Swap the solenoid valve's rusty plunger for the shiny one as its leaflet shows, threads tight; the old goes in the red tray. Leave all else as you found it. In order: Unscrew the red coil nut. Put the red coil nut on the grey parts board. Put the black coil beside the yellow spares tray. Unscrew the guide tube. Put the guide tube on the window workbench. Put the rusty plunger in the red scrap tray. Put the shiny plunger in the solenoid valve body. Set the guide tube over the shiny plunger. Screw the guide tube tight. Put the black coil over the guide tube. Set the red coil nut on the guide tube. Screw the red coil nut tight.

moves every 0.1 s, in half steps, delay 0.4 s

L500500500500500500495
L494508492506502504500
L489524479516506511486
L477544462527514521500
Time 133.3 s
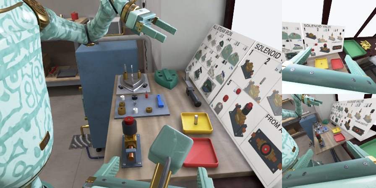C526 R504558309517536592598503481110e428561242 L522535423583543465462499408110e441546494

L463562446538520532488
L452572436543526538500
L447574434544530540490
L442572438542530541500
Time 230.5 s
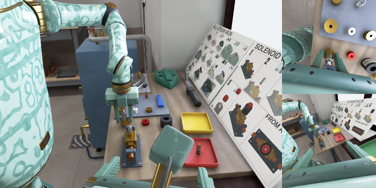C526 R504558309517536592598503481110e428561242 L481610419500600500600500507035e467524483

L523456403501418502500
L522480405500424500500
L520500415500432500500
L511516445499454498500
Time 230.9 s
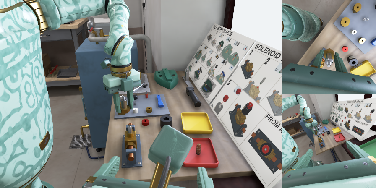C526 R504558309517536592598503481110e428561242 L483594411500600500586500551035e474510475

L505524476497476499500
L500518496497490499500
hold
hold
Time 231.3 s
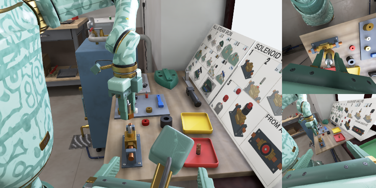C526 R504558309517536592598503481110e428561242 L488587389499600501537499593035e484503454

hold
hold
hold
hold
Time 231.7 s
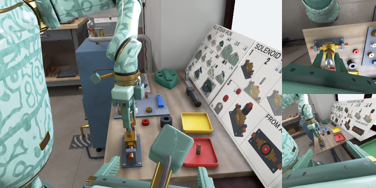C526 R504558309517536592598503481110e428561242 L489590386500600500526500596035e486504451

L500500500
L498504501
L497508499
L497510499
L500508500
L500508500
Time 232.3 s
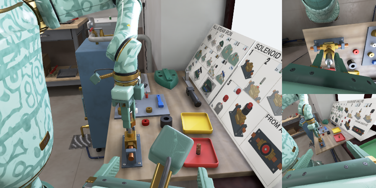C526 R504558309517536592598503481110e428561242 L489590386500600500527500596035e486504451

L498508501
L498508501
L500508500
L500508500
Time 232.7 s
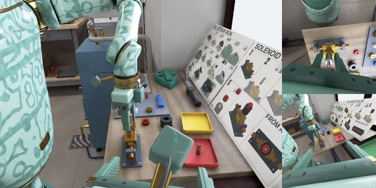C526 R504558309517536592598503481110e428561242 L489592386500600500527500596035e486506450

L498508501
L498510501
L500510500
L500508500
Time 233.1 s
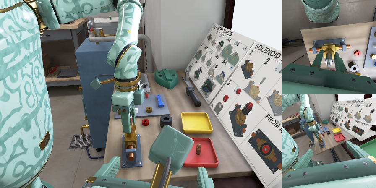C526 R504558309517536592598503481110e428561242 L489594386500600500527500596035e486507450

L500508500
L498508501
L498508501
L500508500
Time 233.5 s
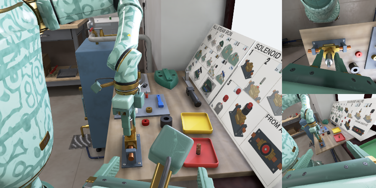C526 R504558309517536592598503481110e428561242 L489597386500600500527500596035e487509450

L500498500
hold
hold
hold
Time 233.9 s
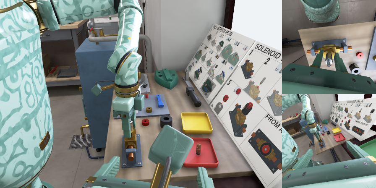C526 R504558309517536592598503481110e428561242 L489599386500600500527500596035e487510449

hold
hold
L500500500500548500500
L500500500500596500500
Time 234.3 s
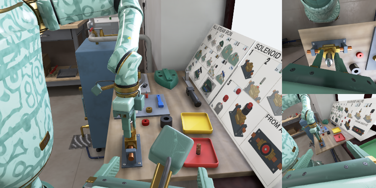C526 R504558309517536592598503481110e428561242 L489599386500600500527500596035e487510449

L500500500500614500500
L498500501499614498500
L498500501497614499500
L498500501498614501500
L498500501500616500500
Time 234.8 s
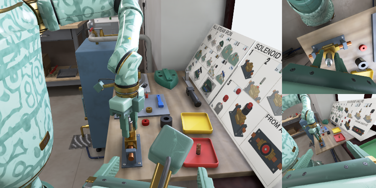C526 R504558309517536592598503481110e428561242 L489599386500600500559500581035e487512450

L498500501500614500500
L498500501498616501500
L498500501498616501500
L500500500497614499500
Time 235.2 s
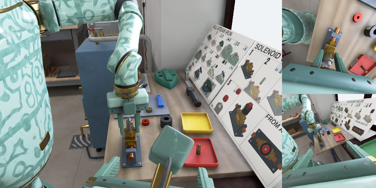C526 R504558308517536592598503481110e428561242 L489599386500600500600500508035e486517452

L500500500497614499500
L500500500497616499500
L500500500497614499500
L500500500497616499500
